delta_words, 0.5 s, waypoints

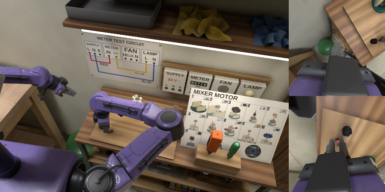R -187 897 587, 0 100 0, -15 0 99, 18. L -372 820 755, 45 84 29, 53 0 -85, 0. Base. Camera 947, 0 74 67, 100 0 0

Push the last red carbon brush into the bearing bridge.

R down 24 away 1 open 1 L right 0 B500500500
